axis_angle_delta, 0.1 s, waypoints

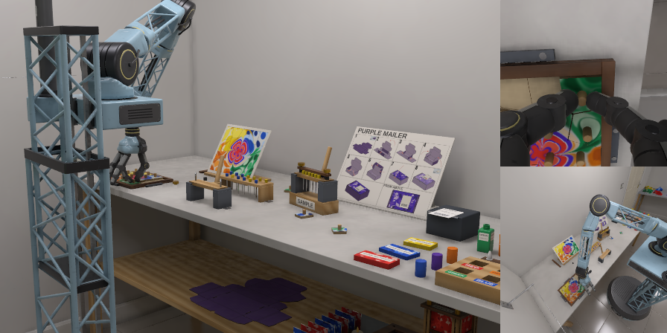R 383 499 39, -2 1 -100, -100 2 2, 7, tips 0 -18 175, 30 105 172, 0 12 178, -30 100 175. Camera -823 -1824 583, 61 77 -19, 79 -62 0

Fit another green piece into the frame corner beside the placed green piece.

position: 0.0 0.0 -0.1; rotation: 0.19 -0.72 0.67 0.4; gripper: 0.9; thumb: 0.0 -0.1 0.0; index: 0.0 0.0 0.0; middle: 0.0 0.1 0.0; ring: 0.0 0.0 0.0
